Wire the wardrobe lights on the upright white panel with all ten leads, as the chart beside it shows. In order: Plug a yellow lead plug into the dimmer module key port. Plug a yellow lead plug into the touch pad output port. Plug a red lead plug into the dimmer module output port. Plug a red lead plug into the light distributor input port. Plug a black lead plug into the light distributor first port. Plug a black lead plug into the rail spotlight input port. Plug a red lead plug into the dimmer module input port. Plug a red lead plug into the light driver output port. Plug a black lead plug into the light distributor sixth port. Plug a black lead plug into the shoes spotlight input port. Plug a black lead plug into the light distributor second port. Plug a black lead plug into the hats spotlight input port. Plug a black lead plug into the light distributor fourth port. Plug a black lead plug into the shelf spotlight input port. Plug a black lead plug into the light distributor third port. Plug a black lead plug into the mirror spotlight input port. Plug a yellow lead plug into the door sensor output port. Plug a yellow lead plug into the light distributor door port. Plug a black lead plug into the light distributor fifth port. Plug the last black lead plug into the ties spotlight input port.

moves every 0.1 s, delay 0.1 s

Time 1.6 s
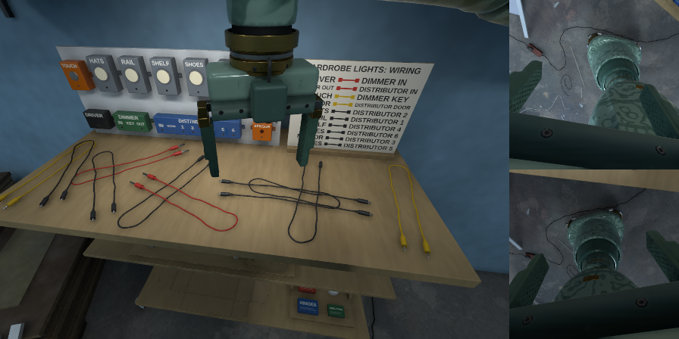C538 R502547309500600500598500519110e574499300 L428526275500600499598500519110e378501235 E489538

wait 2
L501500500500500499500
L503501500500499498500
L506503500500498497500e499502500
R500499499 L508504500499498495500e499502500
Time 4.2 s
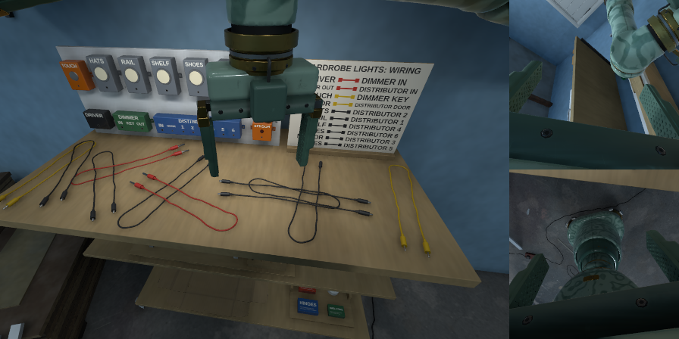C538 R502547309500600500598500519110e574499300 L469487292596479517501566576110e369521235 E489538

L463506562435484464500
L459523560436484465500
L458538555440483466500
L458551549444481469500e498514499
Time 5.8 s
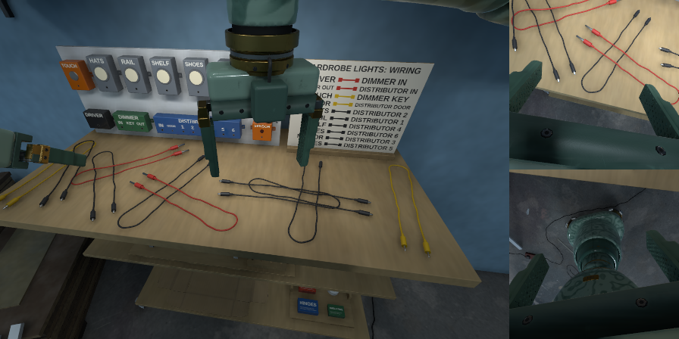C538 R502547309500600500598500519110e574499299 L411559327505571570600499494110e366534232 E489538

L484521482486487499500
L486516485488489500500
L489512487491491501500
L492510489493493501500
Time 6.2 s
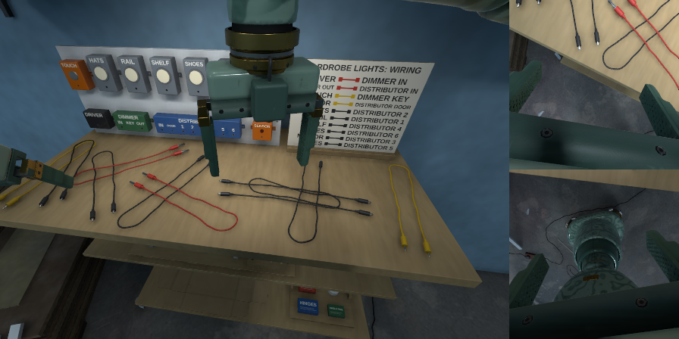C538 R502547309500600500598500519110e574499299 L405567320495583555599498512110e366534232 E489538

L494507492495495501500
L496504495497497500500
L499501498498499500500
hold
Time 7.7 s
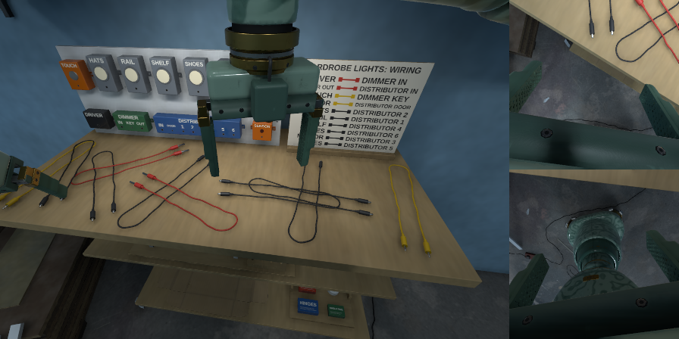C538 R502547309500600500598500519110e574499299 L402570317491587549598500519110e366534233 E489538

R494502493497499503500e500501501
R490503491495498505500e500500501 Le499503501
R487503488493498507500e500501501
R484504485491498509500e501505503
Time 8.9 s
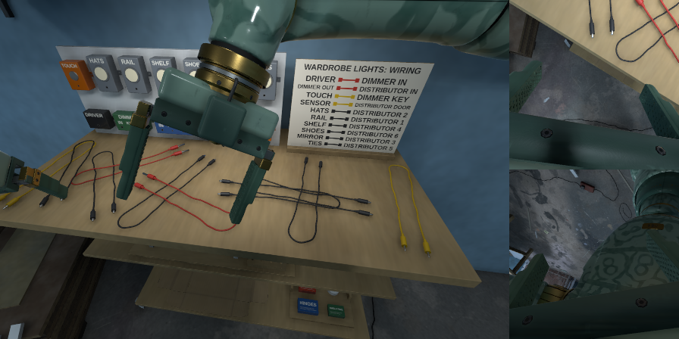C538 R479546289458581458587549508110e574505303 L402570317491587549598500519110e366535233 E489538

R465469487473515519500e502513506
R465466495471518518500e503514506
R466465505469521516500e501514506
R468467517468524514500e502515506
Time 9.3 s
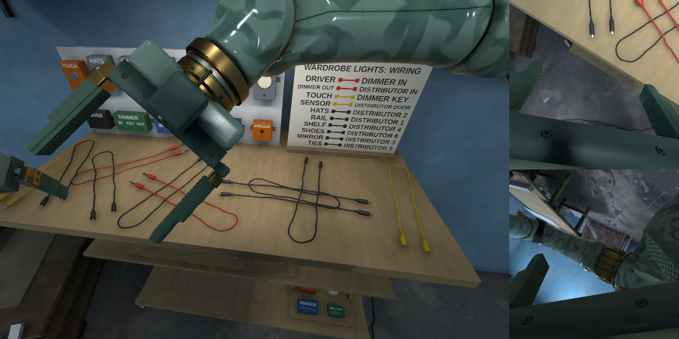C538 R464534283430547446569566469110e574509305 L402570317491587549598500519110e366535233 E489538

R472471529467527511500e503514505
R476479539466529508500e503515505
R481490548465531504500e503516505
R487502554464533500500e503518505
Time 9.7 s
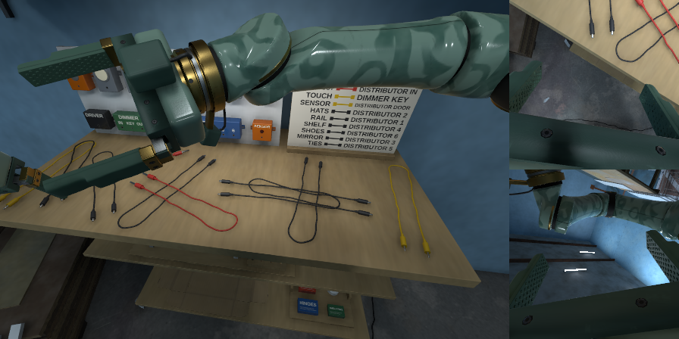C538 R452523295408513463538547421110e575515307 L402570317491587549598500519110e366535233 E489538

R494515556464533496500
R502527554464532492500e504514503
R509537549463532489500e504513503
R517544541462531486500e505508501
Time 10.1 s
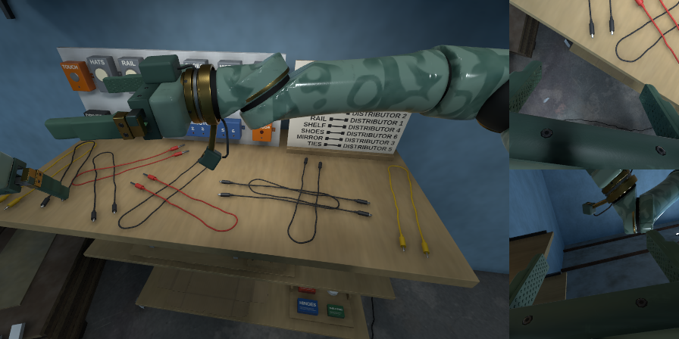C538 R448527315400507500501505400110e576521309 L402571318491587549598500519110e366535233 E489538

R525546530463530484500e506505500
R532545517464528483500e507502499
R537546507466527482500e506501499
R539539500468525481500e506497498
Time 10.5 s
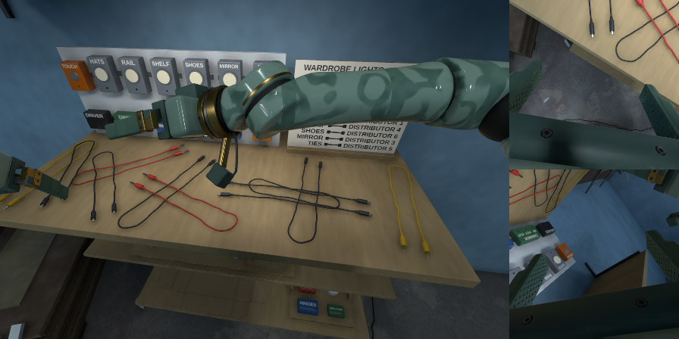C538 R459548331415540533450456425110e578524310 L402570317491587549598500519110e366535233 E489538

R542535491471523481500e505497498
R544529484474521481500e505497498
R545525480477520481500e505497498
R544519478481517481500e503496498
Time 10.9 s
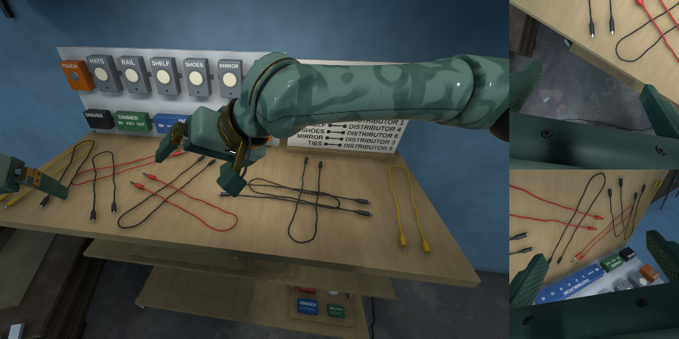C538 R476563328442574534419450469110e581523308 L402570317491587549598500519110e366535233 E489538

R542515477483514481500e505496498
R540511477485512482500e502495498
R538507479488510483500e504496498
R535505481491508484500e502498499
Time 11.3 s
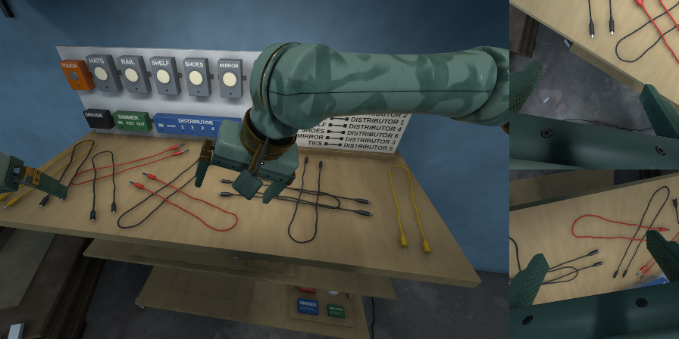C538 R494569318470592523405469499110e584522307 L402570317491587549598500519110e366535233 E489538

R531502483492506486500e503499499
R526500485494505488500e502498499
R522498488495504490500e501497499
R519498490496503491500e502497499
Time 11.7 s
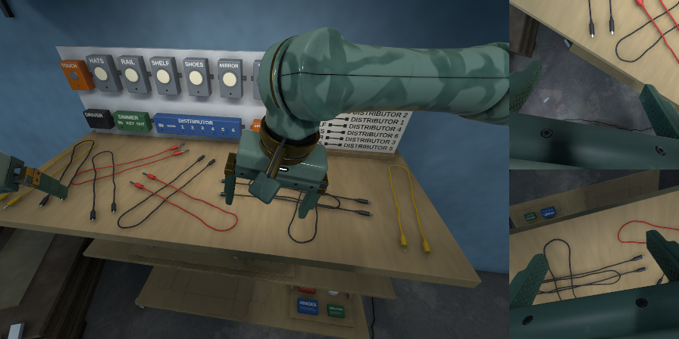C538 R507570311490598514401488511110e585522307 L402570317491587549598500519110e366535233 E489538

R515498492498502493500e501498500
R510498494499501495500e500499500
R506499497499501497500
R503499499
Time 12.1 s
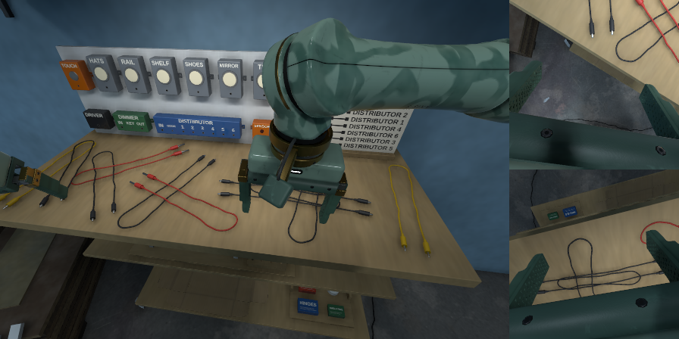C538 R514570308500599511401499514110e586521306 L402570317491587549598500519110e366535233 E489538

hold
hold
R502500501498505500460 L500499499500500500460
R504500504496512500460 L500499499500500500460
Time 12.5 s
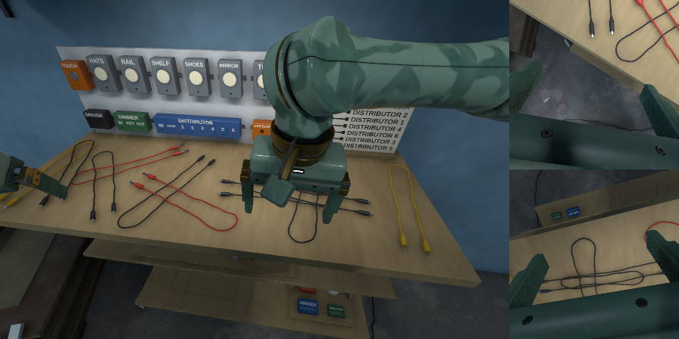C538 R514569308501599511401500515110e586521306 L402570317491587549598500519110e366535233 E489538

R508500508495520501460 L500499500500500500460
R512500512494527502460 L501500500500500500460
R514500515494531503460 L501500500500500500464
R515500517495532503486
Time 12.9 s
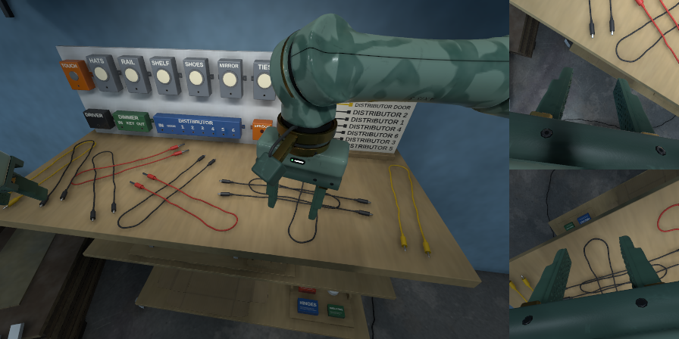C538 R518570311502600503409500541040e589520305 L402570317491587549598500519032e366535233 E489538

R516500517497532502500
R516500517498532502500
R516500517498533502500
R517500517498532502500
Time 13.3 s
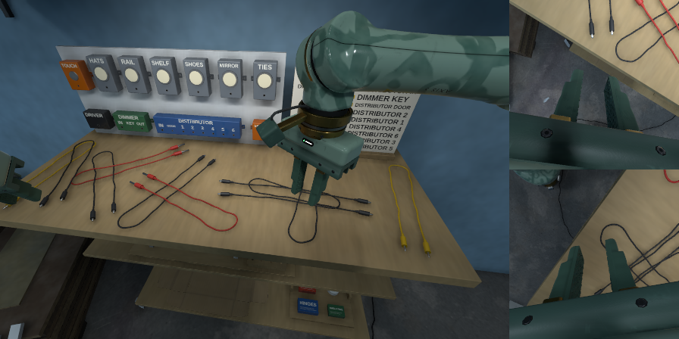C538 R524570318498600498438500578026e596519301 L402570317491587549598500519026e366535233 E489538

R517500517499532503500
R518500516499532503500
R518500516499532503500
R518500516500532504500
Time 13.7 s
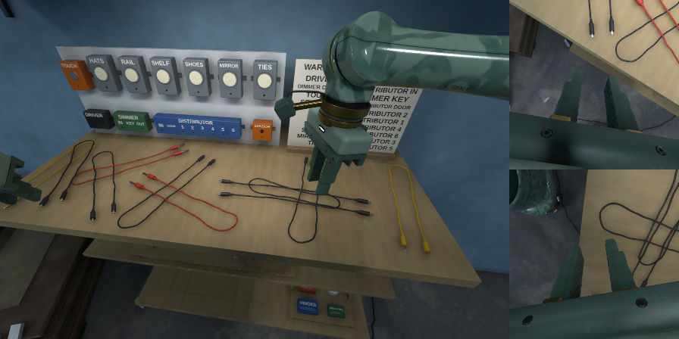C538 R531570325493600498481500598026e602519298 L402570317491587549598500519026e366535233 E489538

R517500516501532506500
R518499517501532508500
R518499517503532510500
R519499517505532511500
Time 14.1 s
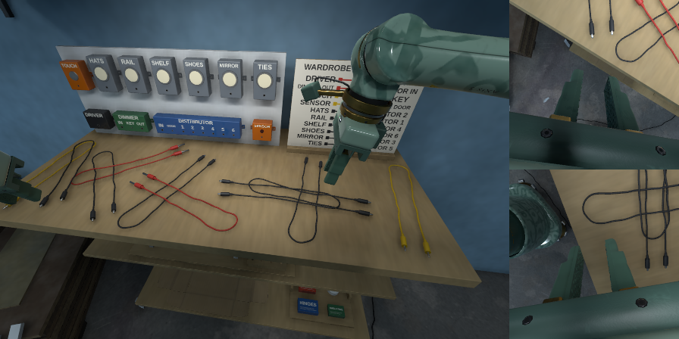C538 R539570332485599504528500596026e609521293 L402570317491587549598500519026e366535233 E489538

R519499516507532511500
R520499516508532511500
R521499516509532509500
R521498515509532507500
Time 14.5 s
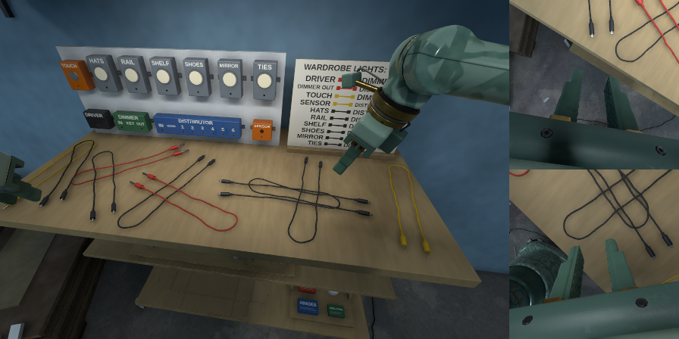C538 R547571340476594523569500572026e618525285 L402570317491587549598500519026e366535233 E489538

R520498513508531505500
R517499510507530504500
R513500507505524503500
R508500504504516501500e499494499
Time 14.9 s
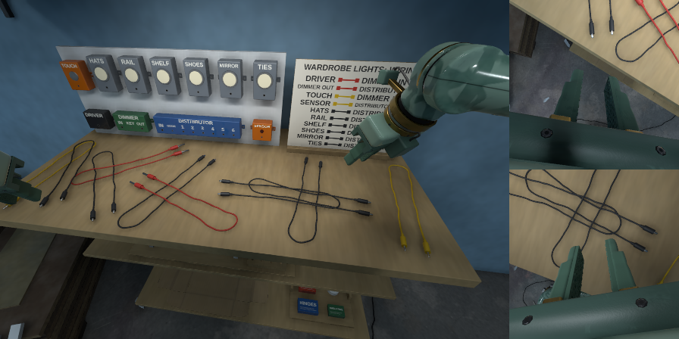C538 R555570345485589544594500534026e623527280 L402570317491587549598500519026e366535233 E489538

R504499502502508500500e499495500
R501499500
hold
hold
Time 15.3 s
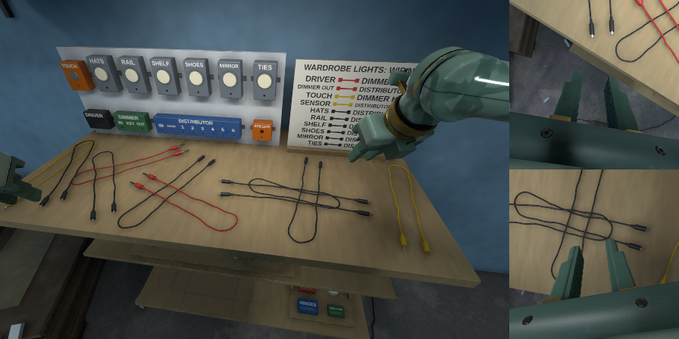C538 R557570347491587549598500519026e623526280 L402570317491587549598500519026e366535233 E489538

E502501
E515510
L500499499 E534522
E547530
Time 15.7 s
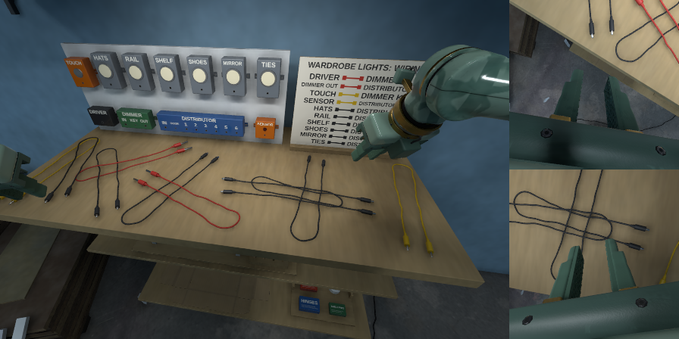C539 R561570345492587549599500516026e624526276 L405570320492587549599500516026e366535237 E491539

E541526
hold
hold
hold
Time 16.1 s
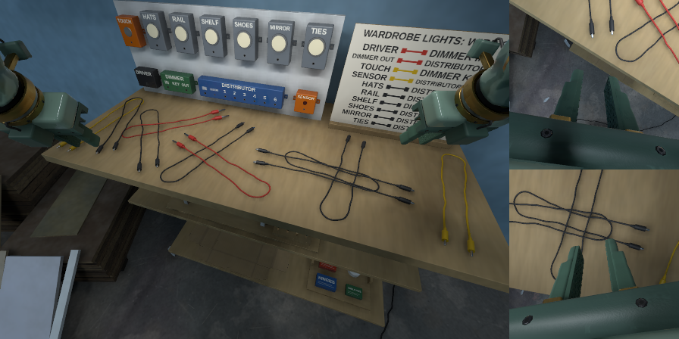C545 R579568335500587550600500501026e631523257 L421567335500587550600500500026e370532259 E500545

hold
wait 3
B501502499
B504506497
B507511494
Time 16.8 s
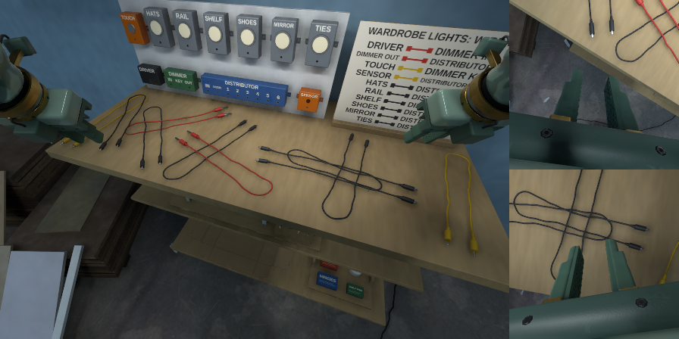C545 R579567335500587550600500500026e631523257 L422567336500587550600500499026e370532260 E500545

B510516491
B513521488
B517525485
B520529483
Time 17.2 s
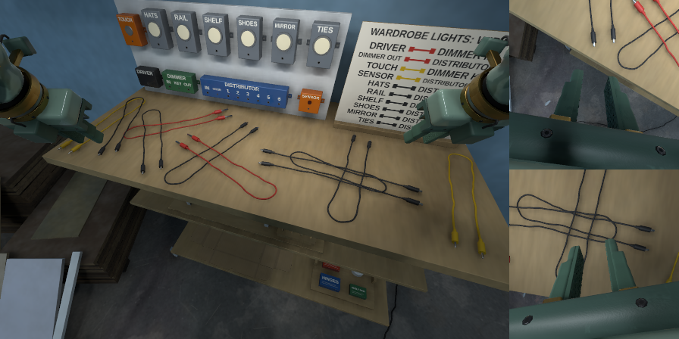C545 R579567335500587550600500500026e631523257 L422567336500587550600500499026e370532260 E500545

B522534480
B524537478
B527540477
B528542476
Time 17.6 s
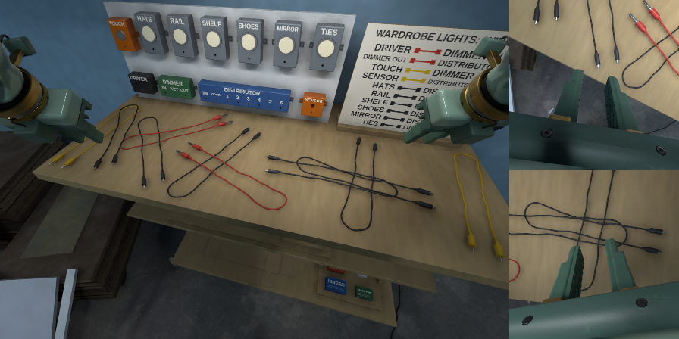C545 R579567335500587550600500500026e631523256 L422567336500587550600500499026e370532260 E500545

B529544475
B530545474
B531546474
B530545474
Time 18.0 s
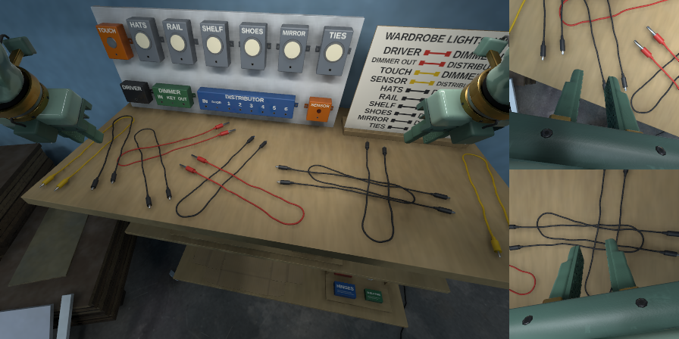C545 R579567335500587550600500500026e631523256 L422567336500587550600500499026e370532260 E500545

B530544474
B529543475
B527541476
B525539478
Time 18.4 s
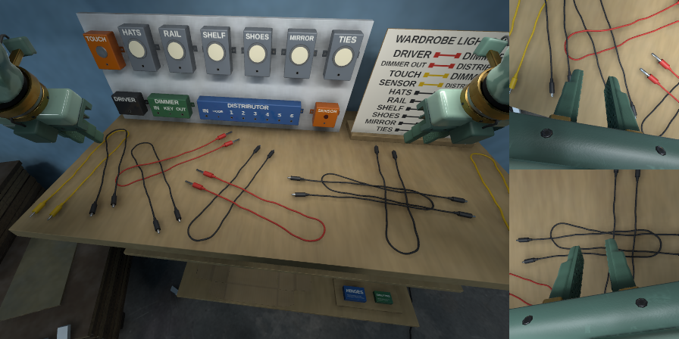C545 R579567335500587550600500500026e631523256 L422567336500587550600500499026e370532260 E500545

B523536480
B521532482
B518527484
B515523486
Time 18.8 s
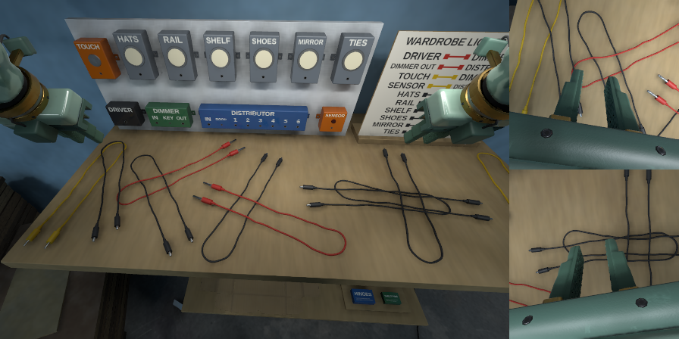C545 R579567335500587550600500500026e630523257 L422567336500587550600500499026e369532262 E500545

B512518489
B509513493
B505508496
hold
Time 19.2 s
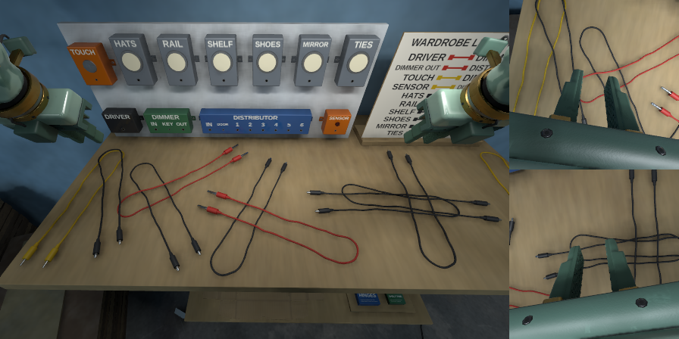C545 R579567335500587550600500500026e631523256 L422567336501587550600500499026e370532260 E500545

hold
hold
hold
hold
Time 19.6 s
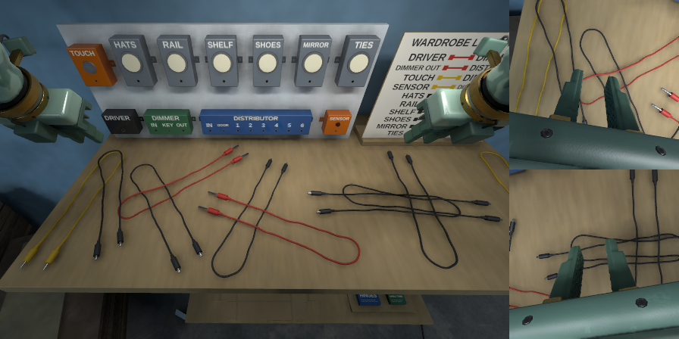C545 R579567335500587550600500500026e631523257 L422567336500587550600500499026e370532260 E500545

hold
hold
L499501498500506500520
L497503496500512500500
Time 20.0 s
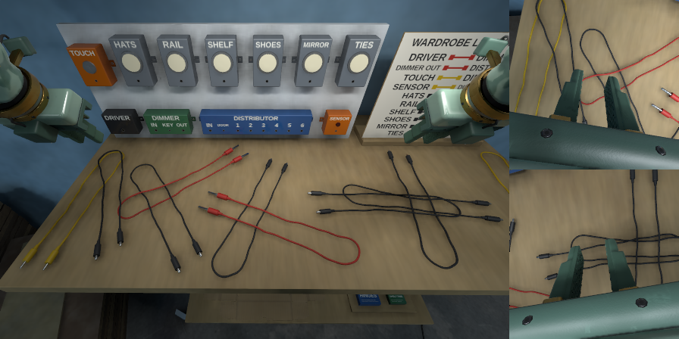C545 R579567335500587550600500500026e631523256 L422567336501587550600500498026e370532260 E500545

L492507492500521500500
L490510490500529500500
L488511492500533500500
L487512496500534500500
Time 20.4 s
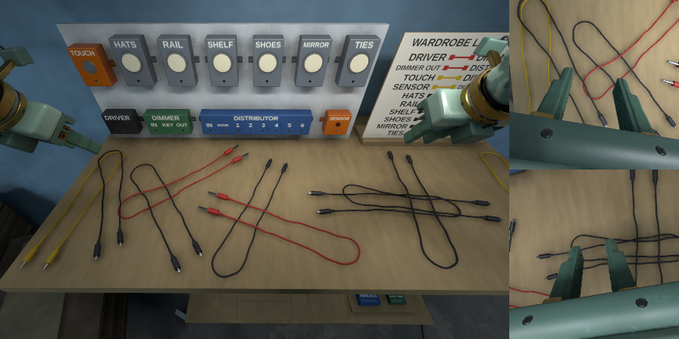C545 R579567335500587550600500500026e631523256 L419571333517587547594500465046e367535253 E500545

L486513495499535501500
L485514491498535502500
L484513485496535505500
L483514481494534508500
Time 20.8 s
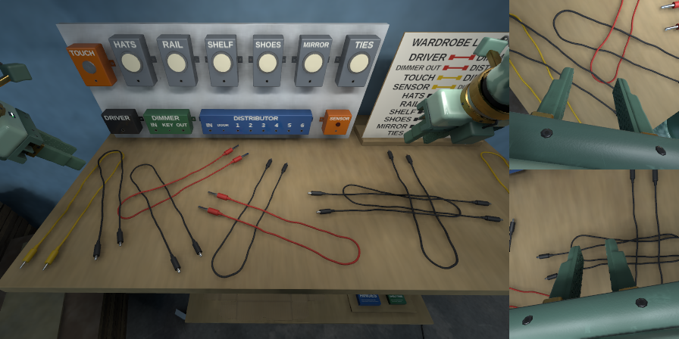C545 R579567335500587550600500500026e631523256 L413576330536588531565500424046e365538248 E500545

L482514478494534511500
L481514476495534512500
L480514477496535513500
L479514479498535513500
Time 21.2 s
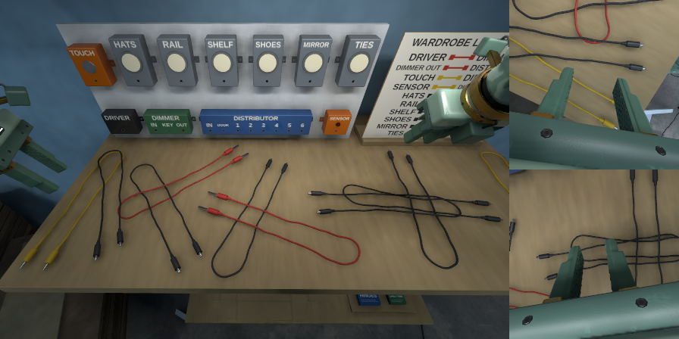C545 R579567335500587550600500500026e631523256 L405582321532595507521501402046e365538249 E500545

L480514482499534510500
L481513484500534506500
L481513486500534503500
L482515487500534501500e499500497
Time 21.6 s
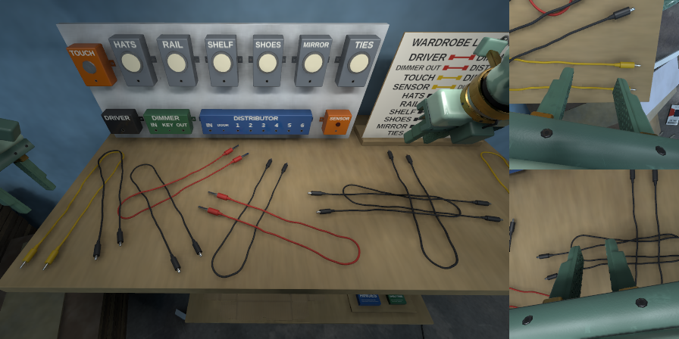C545 R579567335500587550600500500026e631523256 L397588314520598494471500404046e365539248 E500545

L483516488500534501500
L485518489500534500500
L487521490499534500500
L489522490498534499500
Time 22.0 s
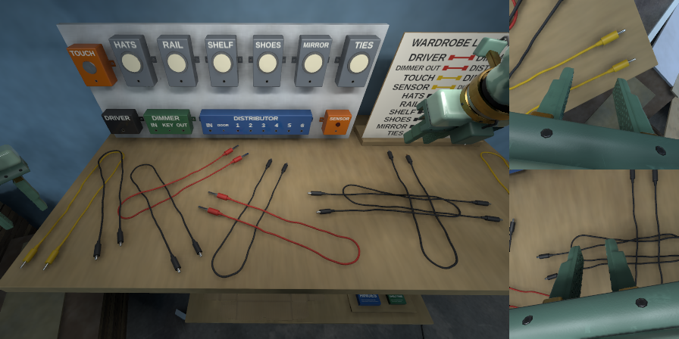C545 R579568335500587550600500500026e631523256 L390596309515598485429500430046e365540247 E500545

L492522487494534497500
L494522485488534495500
L496519488484534495500
L497515492483532496500
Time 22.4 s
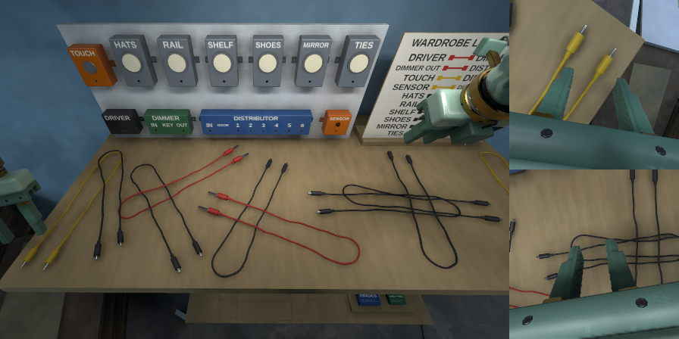C545 R579568335500587550600500500026e631523257 L386605304509594467404500473046e366544251 E500545

L497511496487525499500
L498506498492517500500
L499502498496509500500
hold
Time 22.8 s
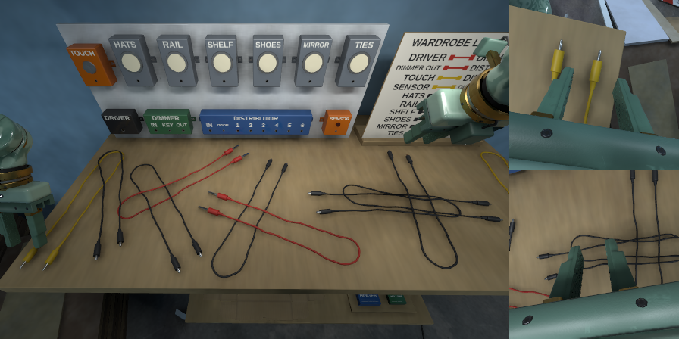C545 R579568335500587550600500500026e631523256 L385609302498587451400501506046e370547260 E500545

hold
L500500500500499501480
hold
L500499500500500500500
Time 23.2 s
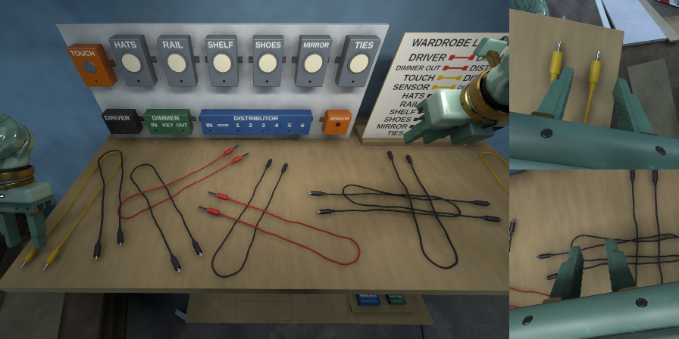C545 R579568335500587550600500500026e631523256 L385609302497587450400500506031e371547261 E500545

hold
L500500499
L500502499
L499504500500499500500
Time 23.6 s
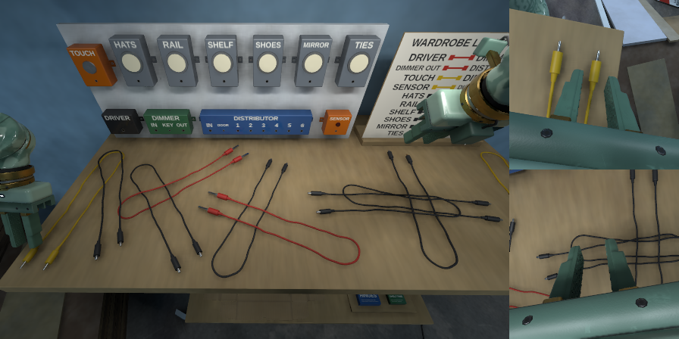C545 R579568335500587550600500500026e631523256 L385609302497587450400500507026e371547261 E500545

L499505501
L499506500500499501500
L499506500
L499505499
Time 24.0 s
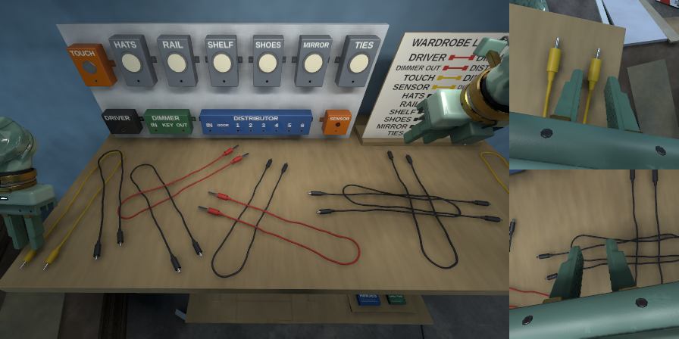C545 R579568335500587550600500500026e631523256 L385612302497586450400499505026e371548261 E500545

L500504498
L500504496
L500503495e498497498
L500503495
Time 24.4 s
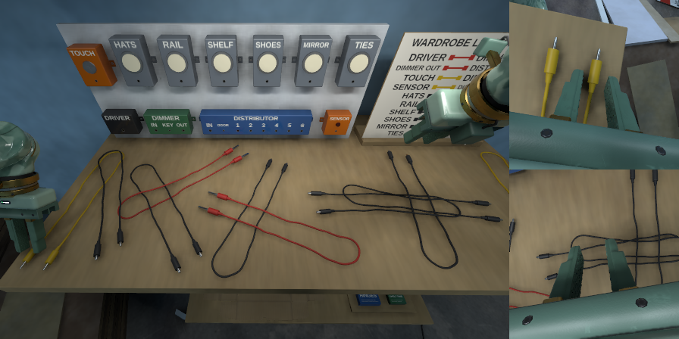C545 R579568335500587550600500500026e631523256 L385614301497586450400499505026e371549261 E500545

L500503495
L500503495
L500502494
L500499500
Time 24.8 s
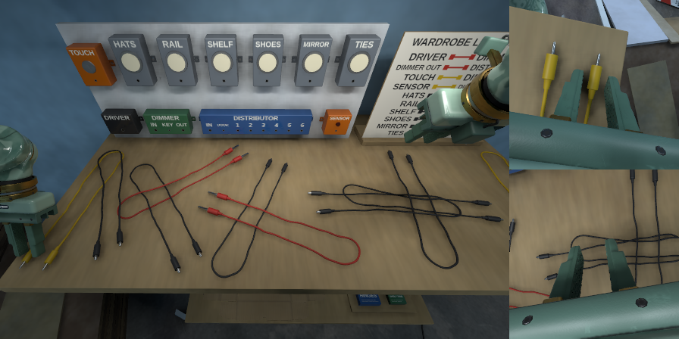C545 R579567335500587550600500500026e631523256 L385614300497587450400499505026e370548260 E500545

hold
hold
hold
hold
hold
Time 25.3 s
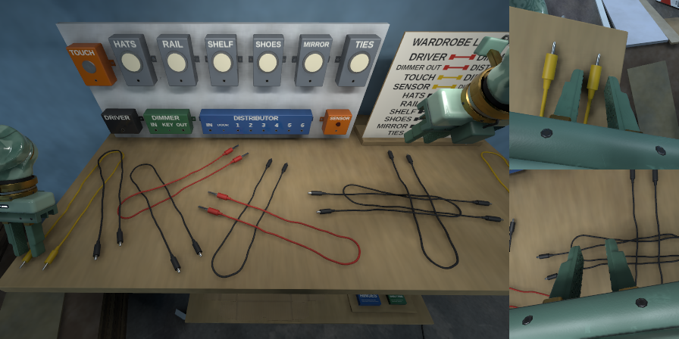C545 R579567335500587550600500500026e631523256 L385614300497587450400499505026e370548260 E500545

L500500500500500500474
hold
hold
hold
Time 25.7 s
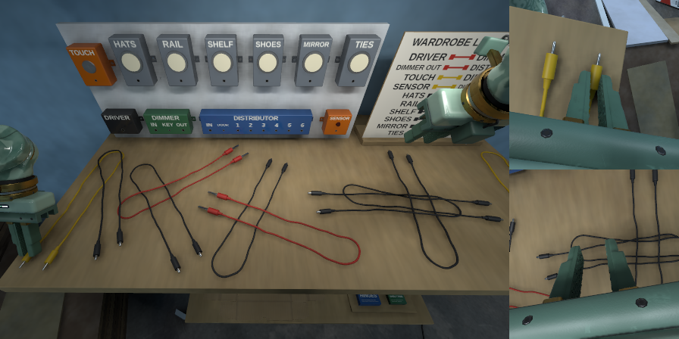C545 R579567335500587550600500500026e631523256 L385614300497586450400499505010e370548260 E500545

hold
hold
hold
L500495500
L501491500500499500500
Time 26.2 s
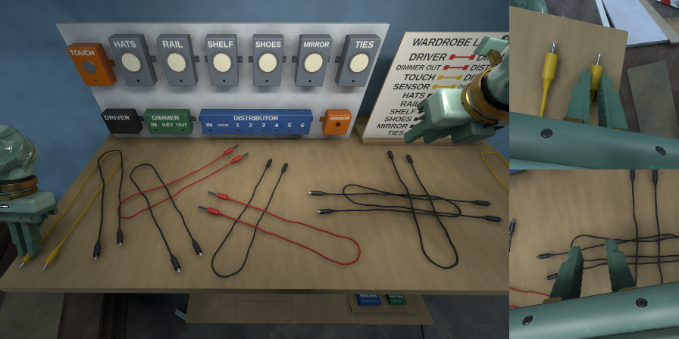C545 R579567335500587550600500500026e631523256 L385614300497586450400499505010e370548260 E500545

L503484503501498500500
L505478506502496500500
L510476512506488500500
L514477518511479501500
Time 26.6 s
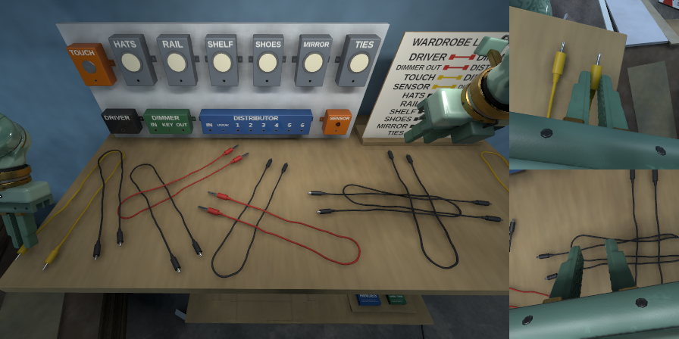C545 R579567335500587550600500500026e631523256 L386608301498587451400499502010e370546260 E500545

L517481523514472502500
L519484525515469504500
L519487527514468505500
L519489528511467505500
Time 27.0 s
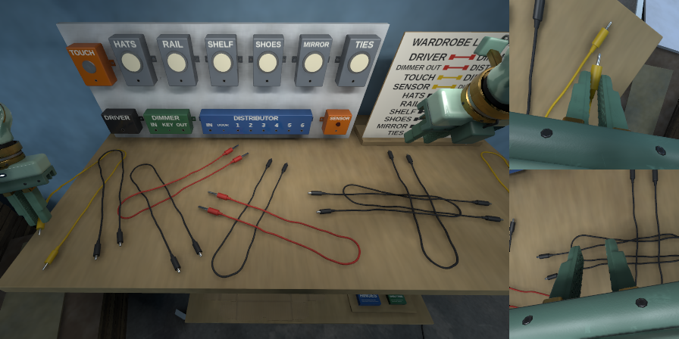C545 R579567335500587550600500500026e631523256 L394599312510596473408498460010e369543258 E500545

L520491527507467503500
L521492526503468501500
L521493526501468500500
L521494526500468500500
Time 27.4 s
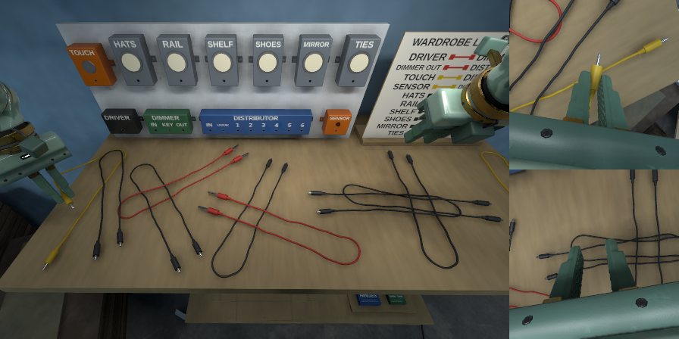C545 R579567335500587550600500500026e631523256 L402596323516598487437500422010e370541262 E500545

L521495526500468500500
L521496526501467499500
L521496526501467497500e509495514
L521497527500468495500
